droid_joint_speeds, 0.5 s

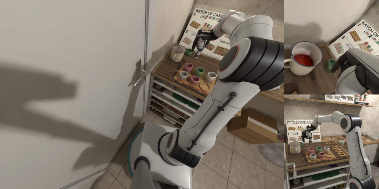R joints 13 22 82 5 50 -44, 748 -95 104, -1 0 -100, 99 13 -1, 46, tips 22 20 177, 21 113 178, 9 62 105, -14 57 94, -30 56 84. Torso joints 377. Camera 8 170 578, 50 11 -86, 21 -98 0

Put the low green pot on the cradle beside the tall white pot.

[-0.08, 0.67, -0.95, -0.23, 0.29, 0.13, 0.66, 0.000, 0.000, 0.000, 0.000, 0.000, 0.000, 0.000, 0.000, 0.000, 0.000, 0.000, 0.000, 0.000, 0.000, 0.000, 0.000]
